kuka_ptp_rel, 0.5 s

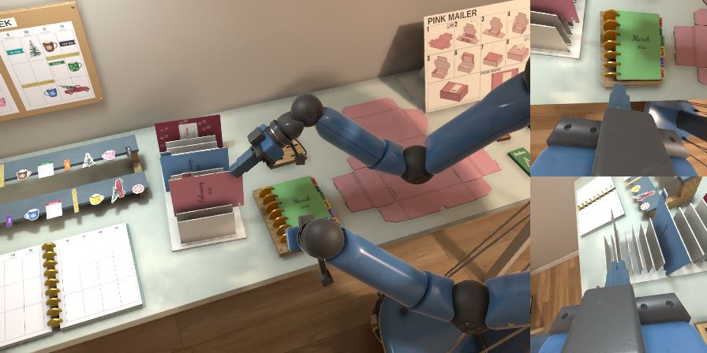R joints 14 25 97 24 -75 -11, 713 -281 163, 76 22 -61, 11 -97 -21, 1. L joints -22 33 83 31 -98 -55, 578 -113 112, 3 -57 -82, -100 -5 0, 0. Torso joints 588. Base. Camera 759 470 1035, -10 -64 -77, -99 12 3

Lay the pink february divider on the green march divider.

R: PTP_REL {A1 3.24, A2 4.39, A3 9.77, A4 1.65, A5 -13.87, A6 3.80}
R: GRIP(0.0)
L: GRIP(0.1)
